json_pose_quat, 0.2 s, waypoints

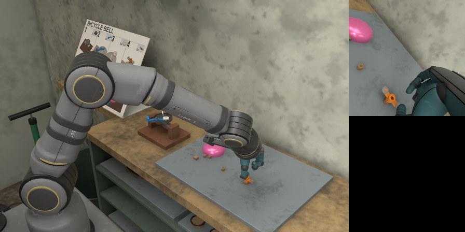R 487 -216 51, 0 1 -100, 99 10 0, 13, tips 14 22 91, 14 57 92, 5 37 62. Base. Camera -153 -652 634, 58 66 -48, 74 -68 -3
{"arm": {"position": [0.487, -0.216, 0.051], "rotation": [0.001, -0.669, -0.743, -0.002], "gripper": 0.013, "thumb": [0.014, 0.022, 0.091], "index": [0.014, 0.057, 0.092], "middle": [0.005, 0.037, 0.062]}, "base": [0.000, 0.000, 0.000]}

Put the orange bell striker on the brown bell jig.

{"arm": {"position": [0.488, -0.212, 0.047], "rotation": [0.001, -0.685, -0.728, -0.002], "middle": [0.005, 0.037, 0.061]}}
